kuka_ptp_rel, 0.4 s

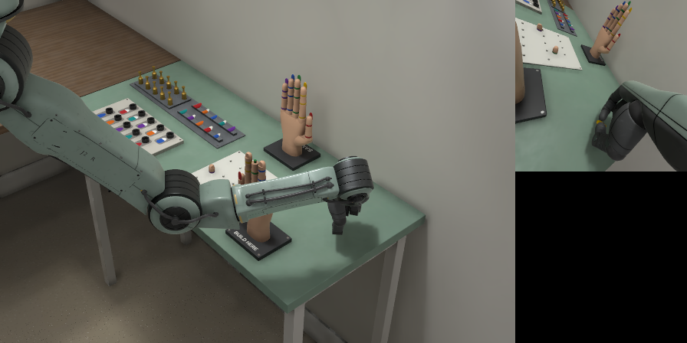R joints 18 37 65 36 -90 -71, 715 -77 32, 0 0 -100, 54 84 0, 0, tips 22 42 129, 25 67 130, 8 53 78, -13 50 69. Torso joints 585. Base. Camera 74 -1067 1066, 32 73 -60, 91 -41 0

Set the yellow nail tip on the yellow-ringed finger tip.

PTP_REL {A1 0.00, A2 0.11, A3 0.54, A4 0.00, A5 -0.55, A6 0.39}
SET_torso({t1 37.4})
